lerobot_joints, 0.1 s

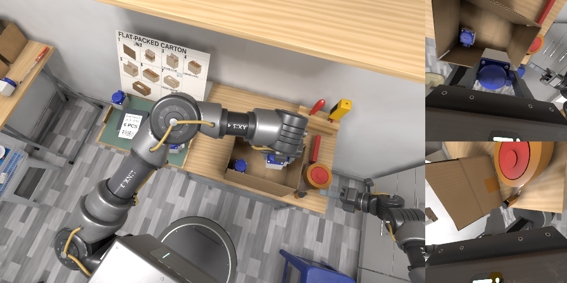R joints 96 46 -127 75 -26 55 -46, 575 -294 128, -9 76 -64, 7 -64 -77, 0. L joints 118 -6 -108 72 -67 35 13, 544 -64 304, -1 -17 -99, 33 -93 15, 67. Torso joints 761. Base. Camera 256 17 1046, 29 17 -94, 51 -86 1
{"right_j1.pos": 95.9, "right_j2.pos": 46.2, "right_j3.pos": -127.1, "right_j4.pos": 74.8, "right_j5.pos": -25.9, "right_j6.pos": 55.1, "right_j7.pos": -45.5, "right_grip.pos": 0, "left_j1.pos": 118.4, "left_j2.pos": -6.4, "left_j3.pos": -108.1, "left_j4.pos": 72.3, "left_j5.pos": -67.2, "left_j6.pos": 35.3, "left_j7.pos": 13.1, "left_grip.pos": 61, "t1.pos": 760.6, "forward.pos": 0.0, "left.pos": 0.0, "turn_left.pos": 0.0}

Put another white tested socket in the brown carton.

{"right_j1.pos": 95.9, "right_j2.pos": 46.1, "right_j3.pos": -127.1, "right_j4.pos": 74.8, "right_j5.pos": -26.0, "right_j6.pos": 55.0, "right_j7.pos": -45.4, "right_grip.pos": 0, "left_j1.pos": 118.1, "left_j2.pos": -14.2, "left_j3.pos": -111.8, "left_j4.pos": 64.6, "left_j5.pos": -67.2, "left_j6.pos": 40.0, "left_j7.pos": 7.1, "left_grip.pos": 52, "t1.pos": 760.6, "forward.pos": -0.2, "left.pos": 0.0, "turn_left.pos": 0.0}
